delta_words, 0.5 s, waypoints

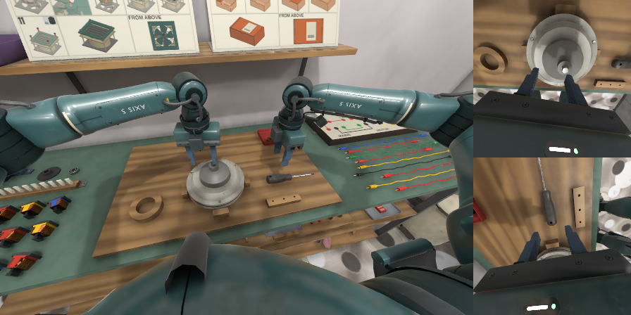R 146 362 375, 0 100 -1, 22 -1 -98, 50. L -100 341 337, 0 100 0, 100 0 4, 52. Base. Camera 519, 0 70 71, 100 0 0

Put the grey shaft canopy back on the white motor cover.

R right 0 tipaway 0 L left 105 up 21 near 52 ccw 6 B500500500
